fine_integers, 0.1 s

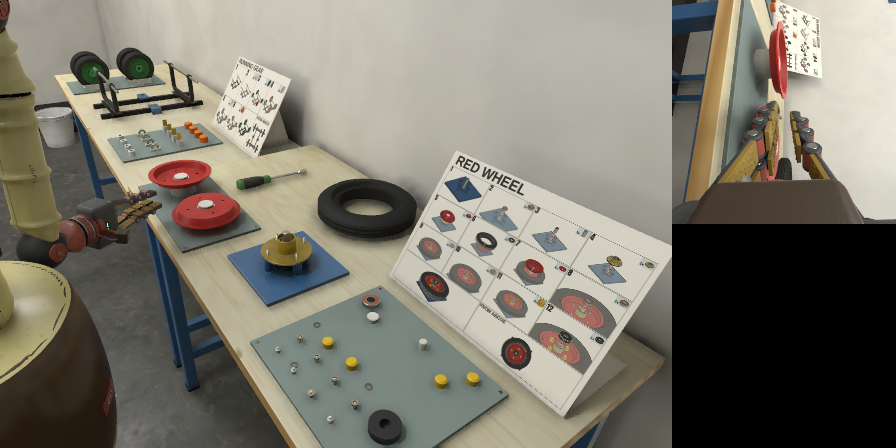R 224 456 82, 53 84 -12, 7 9 99, 16. Base. Camera 461 -579 612, 18 84 -52, 98 -19 3
22410,45603,8152,6046,20234,18020,1586,0,0,0

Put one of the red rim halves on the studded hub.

22210,45783,5753,5866,20187,18041,1586,-14,14,1
